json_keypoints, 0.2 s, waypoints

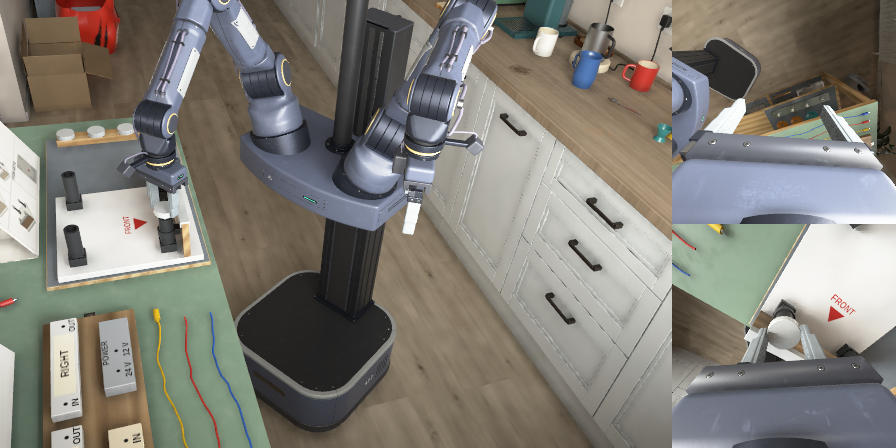R 496 -109 991, 0 0 -100, 10 -99 0, 46. L 355 417 1196, 0 0 -100, 87 50 0, 110. Base. Camera 1200 806 1879, -65 -42 -63, -60 79 9
{"right": {"points": [496.0, -109.2, 1111.0, 492.8, -76.6, 990.9, 499.6, -142.1, 991.0]}, "left": {"points": [355.2, 417.4, 1315.8, 411.7, 449.3, 1195.8, 299.0, 384.6, 1195.9]}, "base": [0.0, 0.0, 0.000]}

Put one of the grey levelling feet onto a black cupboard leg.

{"right": {"points": [495.1, -108.7, 1109.5, 506.8, -83.7, 989.5, 485.4, -134.1, 989.4]}, "left": {"points": [355.2, 417.2, 1315.9, 411.7, 449.2, 1195.9, 299.0, 384.4, 1196.0]}}
